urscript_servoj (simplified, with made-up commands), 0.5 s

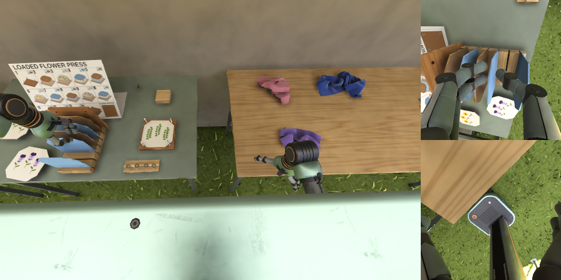R joints -21 14 121 13 -99 139, 300 -284 95, 0 -1 -100, -67 -74 1, 126, tips 0 -98 130, 12 96 133, -12 96 132. L joints -4 65 95 62 -78 4, 447 541 217, 17 4 -98, -99 2 -17, 14, tips 0 16 146, 12 -15 147, -12 -15 147. Torso joints 862. Base. Camera 114 -1 803, 45 -2 -89, -3 -100 0
right: servoj([-0.3731, 0.2471, 2.1092, 0.2260, -1.7218, 2.4279])
right: rq_move(0)
right: set_thumb([0.000, -0.098, 0.130])
right: set_index([0.012, 0.096, 0.133])
right: set_middle([-0.012, 0.096, 0.132])
left: servoj([-0.0723, 1.1309, 1.6515, 1.0758, -1.3645, 0.0634])
left: rq_move(227)
left: set_thumb([0.000, 0.016, 0.146])
left: set_index([0.012, -0.015, 0.147])
left: set_middle([-0.012, -0.015, 0.147])
set_torso([0.862])
set_base([0.000, 0.000, 0.0000])

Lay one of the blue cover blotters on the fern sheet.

right: servoj([-0.3767, 0.2492, 2.1123, 0.2273, -1.7202, 2.4296])
right: set_index([0.012, 0.097, 0.132])
right: set_middle([-0.012, 0.097, 0.132])
left: servoj([0.2781, 0.9714, 1.1733, 0.9185, -1.6130, -0.3397])
left: set_index([0.012, -0.014, 0.147])
left: set_middle([-0.012, -0.014, 0.147])
